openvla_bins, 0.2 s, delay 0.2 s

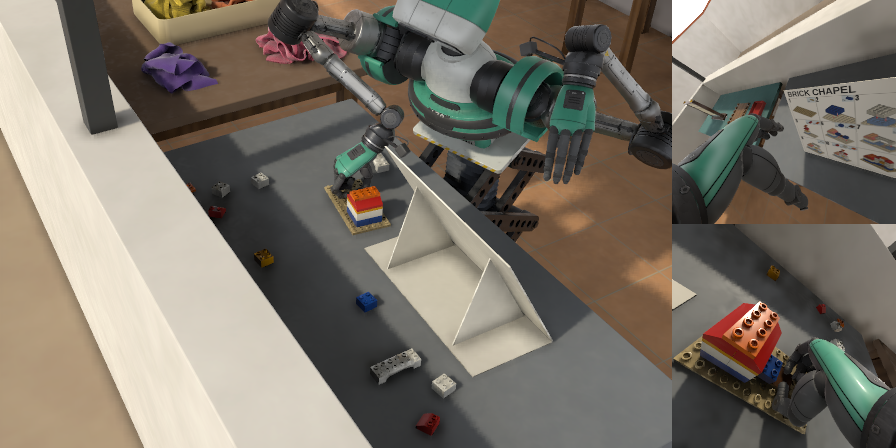R 38 -66 1961, -1 78 63, -93 22 -29, 5, tips 18 32 105, 18 61 106, 7 44 74, -10 41 66, -21 39 59. L 408 -123 1508, 0 78 63, 31 -60 74, 96, tips 15 12 123, 21 -106 124, 4 -106 125, -13 -107 122, -28 -104 102. Base. Camera 1189, 0 -78 -63

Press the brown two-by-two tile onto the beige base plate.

127 125 126 126 127 129 28 128 127 129 128 129 129 128 128 128 128 128 128 128 128 128 128 128 128 128 128 128 255 128 128 128 128 128 128 128 128 128 128 128 128 128 128 128 128 128 128
